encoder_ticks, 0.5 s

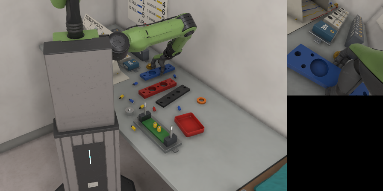R joints -52 105 91 15 88, 426 -463 22, -2 4 -100, 92 39 0, 53, tips 15 12 124, 24 81 125, 7 81 125, -10 42 56. Torso joints 662. Base. Camera -1170 16 1085, 78 -19 -60, -22 -97 2
1460,3242,3078,2224,3051,53,15,12,124,24,81,125,7,81,125,-10,42,56,662,0,0,2048

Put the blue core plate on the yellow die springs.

1465,3244,3070,2240,3054,37,19,56,111,22,59,121,5,60,119,-10,43,56,716,0,0,2048
